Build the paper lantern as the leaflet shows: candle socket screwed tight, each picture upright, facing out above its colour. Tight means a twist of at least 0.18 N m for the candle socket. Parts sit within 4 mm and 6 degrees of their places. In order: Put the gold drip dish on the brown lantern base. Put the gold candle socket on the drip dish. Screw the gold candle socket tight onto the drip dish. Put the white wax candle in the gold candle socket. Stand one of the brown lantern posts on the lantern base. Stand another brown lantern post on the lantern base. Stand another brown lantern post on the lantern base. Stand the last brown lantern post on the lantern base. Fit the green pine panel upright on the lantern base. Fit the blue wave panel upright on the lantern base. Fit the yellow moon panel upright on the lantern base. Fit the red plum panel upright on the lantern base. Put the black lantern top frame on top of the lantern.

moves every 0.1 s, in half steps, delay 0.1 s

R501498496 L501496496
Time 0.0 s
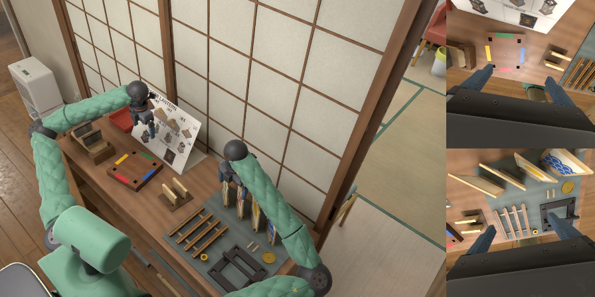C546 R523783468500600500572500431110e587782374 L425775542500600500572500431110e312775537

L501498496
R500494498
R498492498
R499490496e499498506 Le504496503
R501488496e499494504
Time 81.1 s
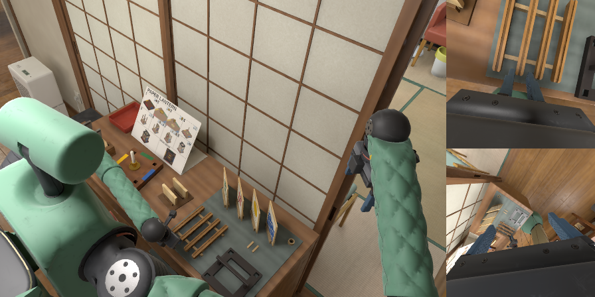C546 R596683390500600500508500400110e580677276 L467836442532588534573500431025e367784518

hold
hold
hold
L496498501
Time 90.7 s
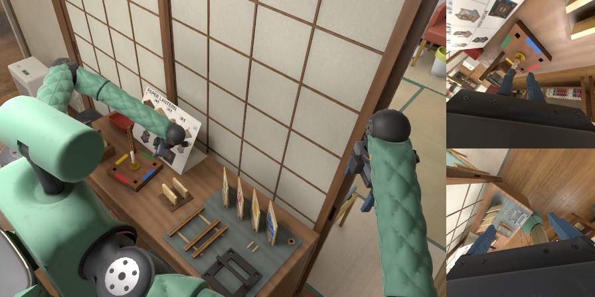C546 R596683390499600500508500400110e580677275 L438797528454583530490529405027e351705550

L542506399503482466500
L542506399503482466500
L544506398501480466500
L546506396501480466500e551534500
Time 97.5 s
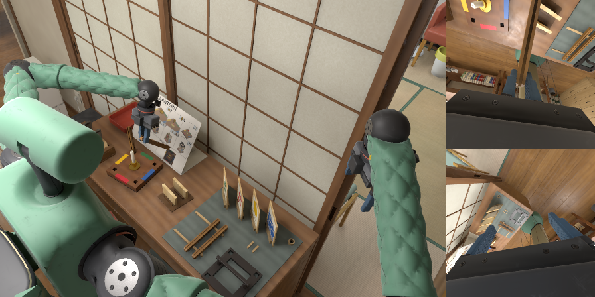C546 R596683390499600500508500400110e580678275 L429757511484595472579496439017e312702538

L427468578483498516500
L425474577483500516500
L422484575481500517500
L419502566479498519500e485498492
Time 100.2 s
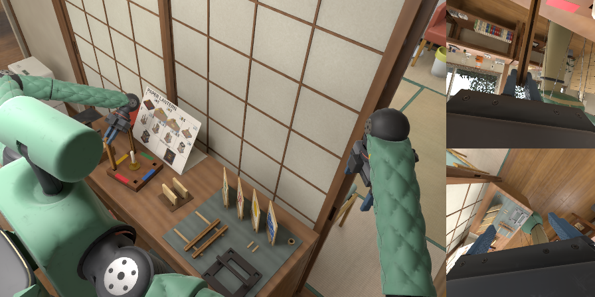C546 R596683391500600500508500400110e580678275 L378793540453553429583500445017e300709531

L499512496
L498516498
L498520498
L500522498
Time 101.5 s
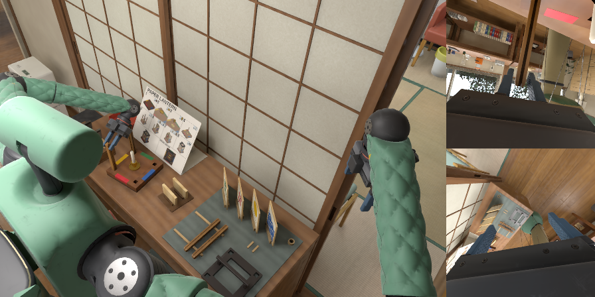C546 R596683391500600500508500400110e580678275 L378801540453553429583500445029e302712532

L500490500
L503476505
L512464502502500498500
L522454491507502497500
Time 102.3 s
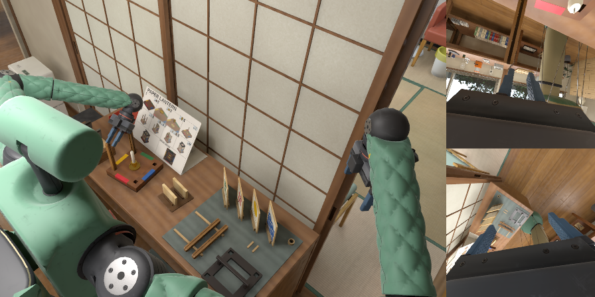C546 R596683391500600500508500400110e580678275 L386792535455562435583501444027e300709531

L565520421525504482500e521508511
L567528417525504482500e526514514
L569530420525502482500e532518517
L567530421525502480500e538520518
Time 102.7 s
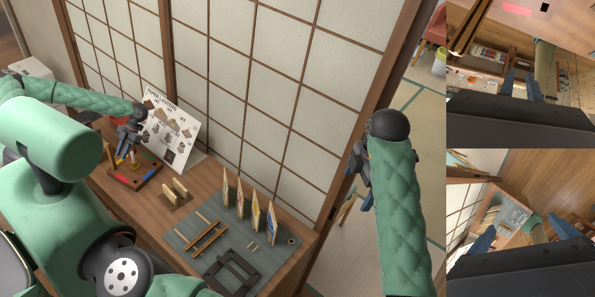C546 R596683390500600500508500400110e580677275 L400796518463578450581501441024e303709532

L565532421525502480500e544526519
L565532423523502481500e553530522
L567532423523502481500e561532526
L567530423525504480500
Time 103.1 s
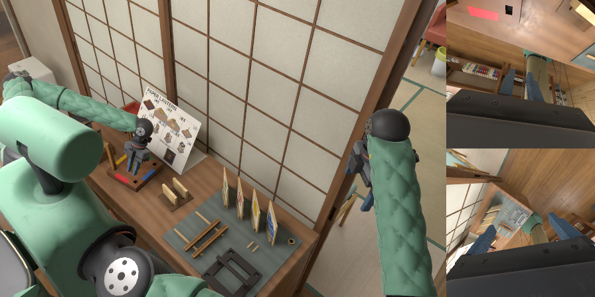C546 R596683390500600500508500400110e580678275 L415803501473590466580501440024e311714536

L565530423523504479500
L567530421523502479500
L566528425523502479500
L567530421523504479500e601560516
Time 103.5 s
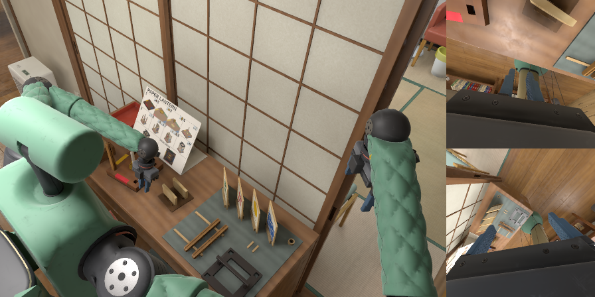C546 R596683390499600500508500400110e580678275 L430810485486598484578501438024e325724541

L565530423523504479500e608564509
L567528423523504479500e611570503
L567528423523504479500e614578493
L564526425523502479500e616580484
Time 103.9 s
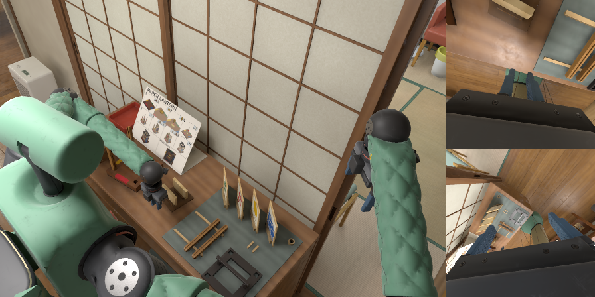C546 R596683390499600500508500400110e580678275 L446817467501600502577500436024e348738543

L564526425523502479500e617580476
L565526423523504479500e621580466
L565528421524504477500e620578458
L565528423524504477500e617572449
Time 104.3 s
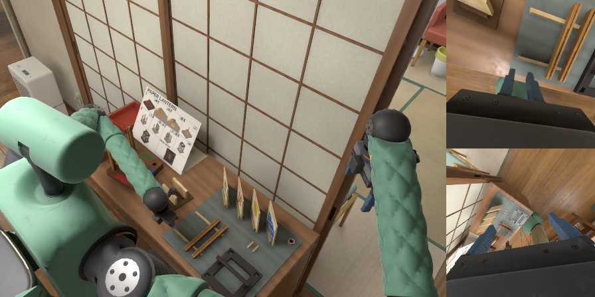C546 R596683390499600500508500400110e580678275 L461823451516597519575500434024e373756537

L564528425523504479500e612568442
L564530427521504479500e609562436
L557530432519504481500e597554438
L545528444517502482500e577542445
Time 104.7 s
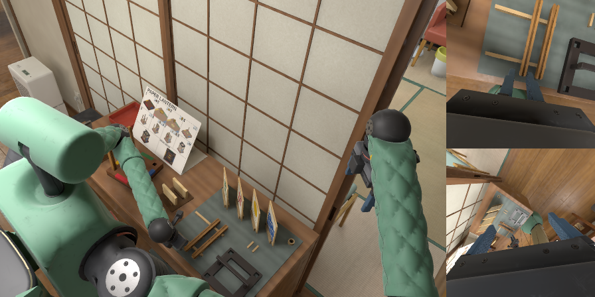C546 R596683390499600500508500400110e580677275 L476830434532588535574500432024e398771525

L530524462512502488500
L515520480507502493500
L504514490
hold
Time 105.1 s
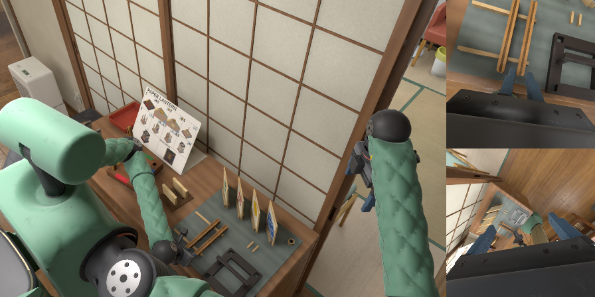C546 R596683390499600500508500400110e580677276 L484836425540581542573500431024e410779516

hold
hold
hold
hold
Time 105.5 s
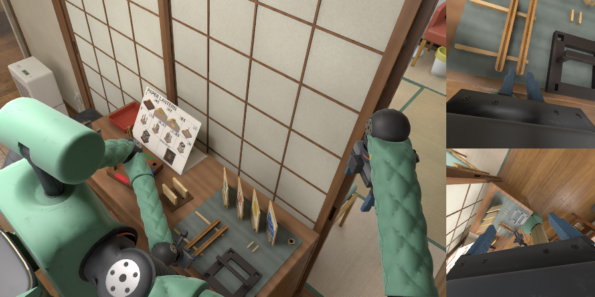C546 R596683390500600500508500400110e580677276 L483837425540581542572500431024e410779515

L498498502
hold
hold
hold
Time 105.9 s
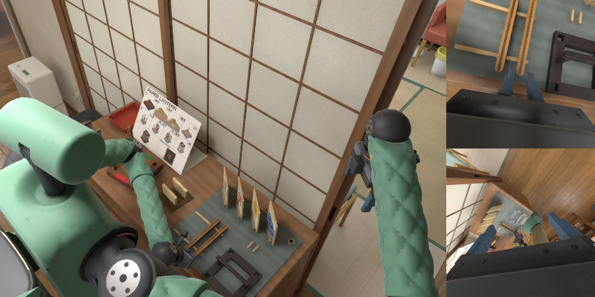C546 R596683390499600500508500400110e580677276 L484837425540581542572500431024e410779515

hold
L501506506
L506518511
L512528516e501494504
L515532519e504494503
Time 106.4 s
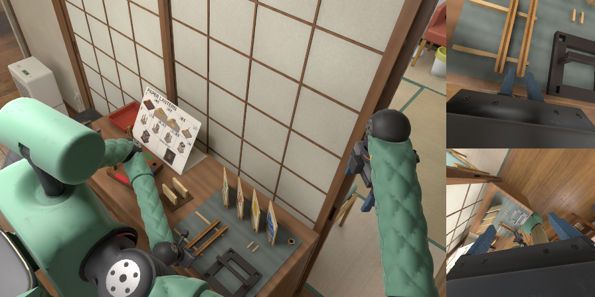C546 R596683390499600500508500400110e580677276 L484839426540581542572500431024e409779515

L514528516e500496502
L506518511
L501506504
hold
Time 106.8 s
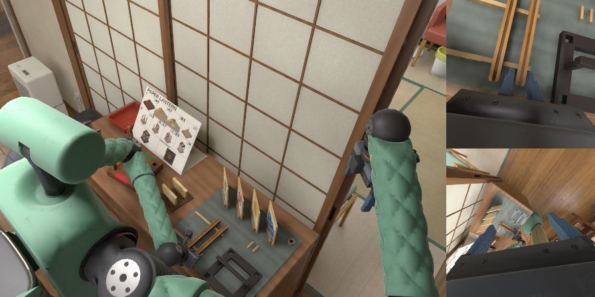C546 R596683390499600500508500400110e580677276 L488845430540581543573500431024e408778516

L498496500500500498476
L498498500
hold
hold
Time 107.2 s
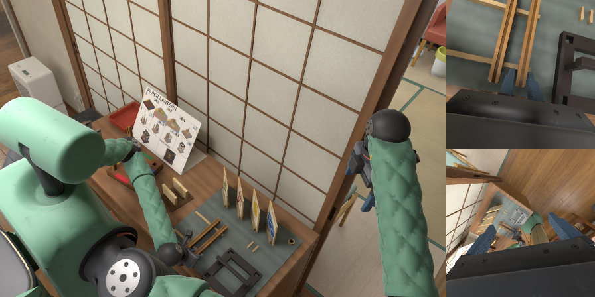C546 R596683390499600500508500400110e580677276 L488845430541581543573500431023e408779516

hold
hold
L498494500
L496482499
L496468501500502502500
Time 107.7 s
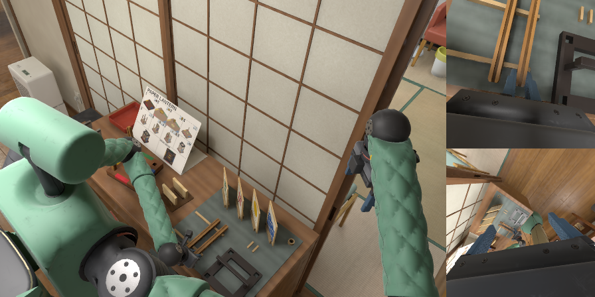C546 R596683390499600500508500400110e580677276 L488845430541581543573500431017e408779516

L495456507497512506500e506466527
L492446513493520507500e499444544
L487440516490528511500e490432553
L485436518490532513500e485422556
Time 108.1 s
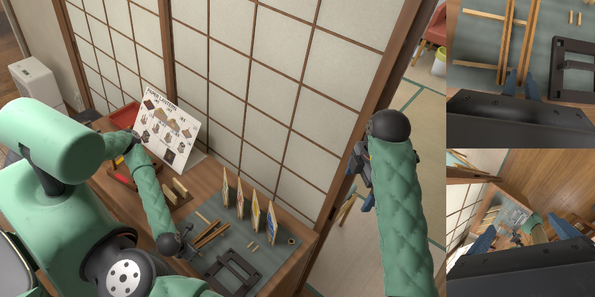C546 R596683390499600500508500400110e580677276 L487835432541584535565500424017e408772521

L484438522490532515500e482418554
L482440524492532515500e477416555
L479446529492532515500e474414551
L476450535493534517500e470408550
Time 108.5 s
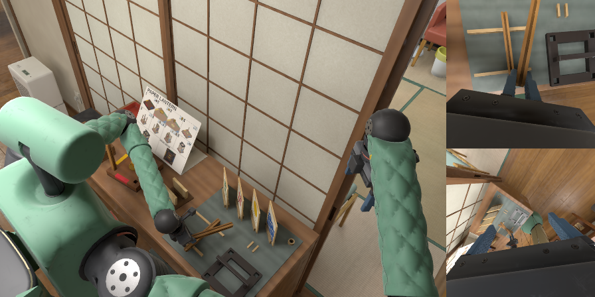C546 R596683390500600500508500400110e580677276 L483822436539590519544500410017e403755533

L473456540493534517500e465408543
L471458544495534517500e461408543
L471462546495532517500e462412535
L470464548497532518500e461412532
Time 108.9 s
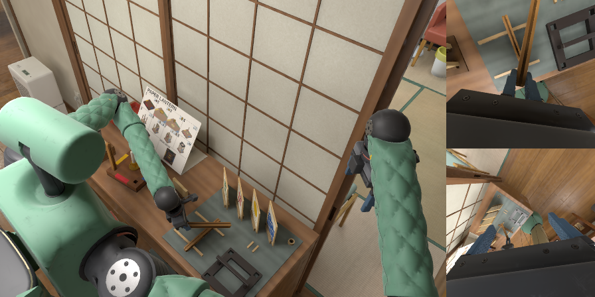C546 R596683390499600500508500400110e580678275 L478813445530595506519500402017e395736543

L468466552497532518500e460414526
L467466554499532518500e464418521
L465466557501534518500e467422515
L465470557503534519500e467426515
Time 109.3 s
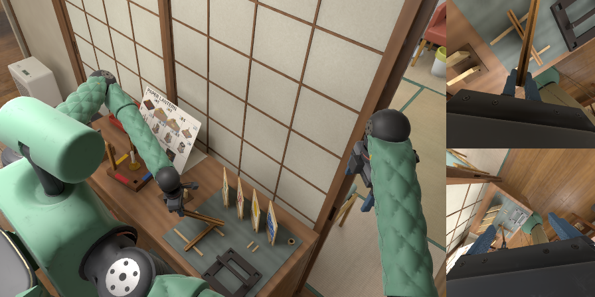C546 R596683390500600500508500400110e580677275 L472806457517598499494500400017e385717549

L467470558503532517500
L465470559503532517500
L465470559505532517500
L466470562507534517500
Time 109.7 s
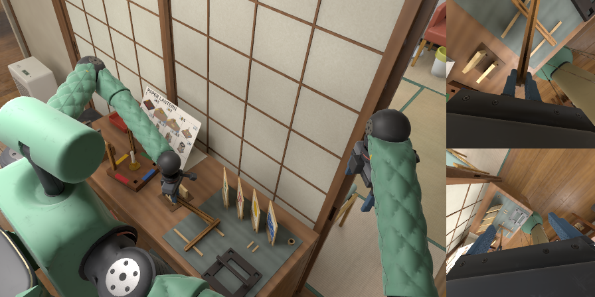C546 R596683390499600500508500400110e580677275 L464800469504600498470500405017e377703551

Re504498511 L466470562507534517500e484448502
L466470560510532516500
L466468562510532516500
L466470562512532516500
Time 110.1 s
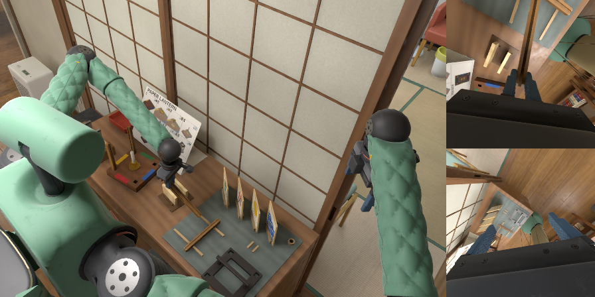C546 R596683390500600500508500400110e580677275 L457793483492600505447500415017e370692552

L466468564512534514500
L466470562512532512500e478460497
L468470562514532512500
L468468564514534512500
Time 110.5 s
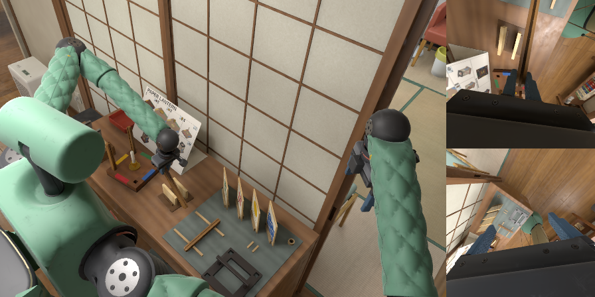C546 R596683390500600500508500400110e580677275 L451787496485598516427500431017e363684551

L470468564515534510500e466484495
L468468564517532511500e454504497
L470468562517532509500e454506495
L470470562517532507500e453498493
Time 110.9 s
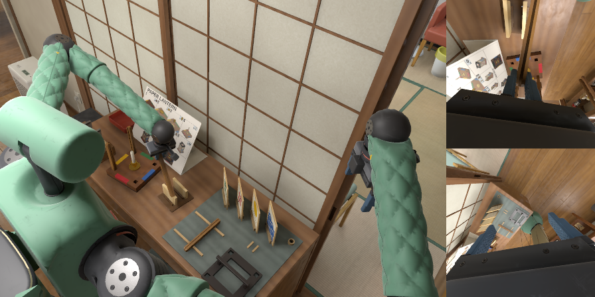C546 R596683390499600500508500400110e580677275 L444780510483594531412500452017e353680550

L470470562517532507500e445508491
L472470562517534507500e441516489
L474474561517534505500
L475478559518532503500e438518484
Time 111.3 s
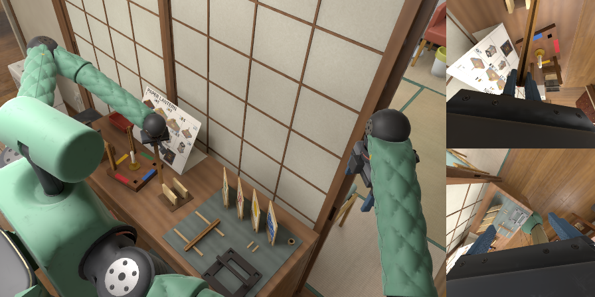C546 R596683390499600500508500400110e580677275 L439774524488588546403499476017e339681547

L475482557518532501500e428530481
L476486553518532501500
L480492552518534499500
L482498550518534499500e431538473
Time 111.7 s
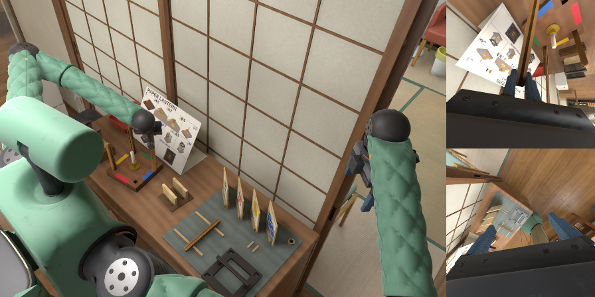C546 R596683390500600500508500400110e580677275 L434771537500581559400500500017e322685542

L483508546519532497500e434542471
L483518542519534495500
Re504496511 L487532534517534495500e444532471
L489544531517534495500e452536470
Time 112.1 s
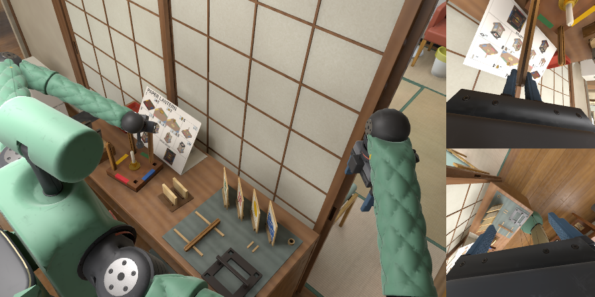C546 R596683390500600500508500400110e580677275 L431774546517572567403500525017e306692535

L492554527517534493500
L495556521516532490500
L496552516511528492500
L496544512509522493500e487520490
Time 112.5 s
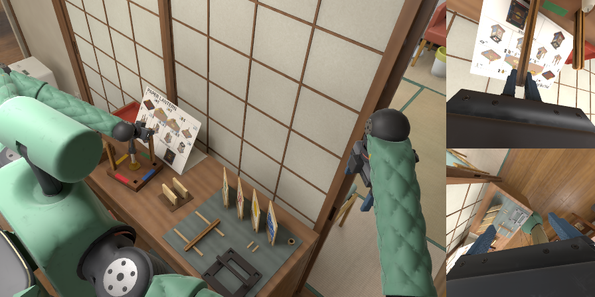C546 R596683390500600500508500400110e580677275 L430785552537562569412500548017e296699529

L497534506505514495500
L498526500
L498512500500502500500
hold
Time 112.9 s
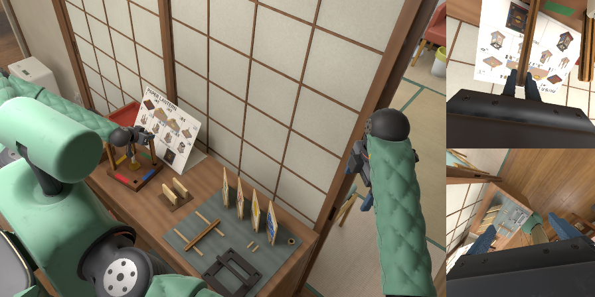C546 R596683391500600500508500400110e580677275 L430793554545559567417500555017e293702527

hold
hold
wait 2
L500498498
hold
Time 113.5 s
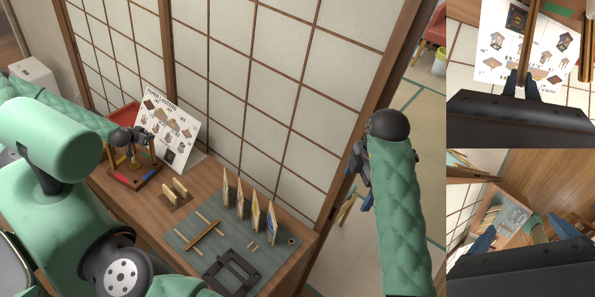C546 R596683390500600500508500400110e580677275 L429793554544559567417500555017e293702527

hold
hold
L499502496
L499508496
L498512498
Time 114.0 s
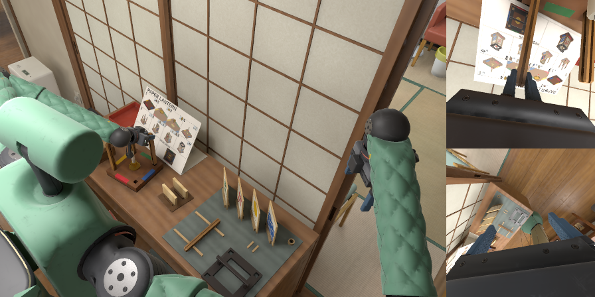C546 R596683390500600500508500400110e580677275 L430793554544559567417500555017e294702527

L500516500
L500520498
L498524498
L498522500
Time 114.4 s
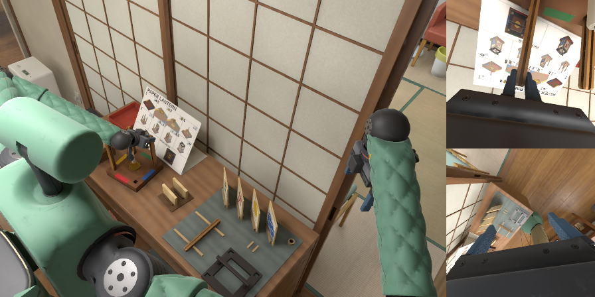C546 R596683390500600500508500400110e580677275 L430797554544559567417500555017e296703529

L498516498
L498506498
hold
hold
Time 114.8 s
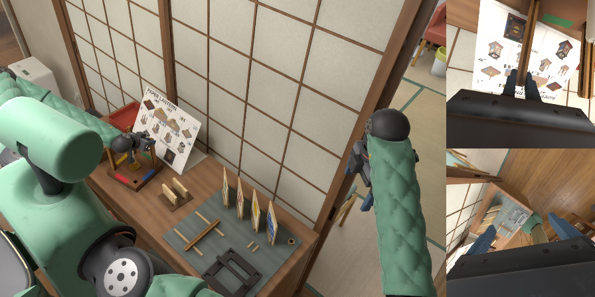C546 R596683391500600500508500400110e580677275 L430801554544559567417500555017e297704530

L498498498500500500514
L498498498500500500510
hold
hold
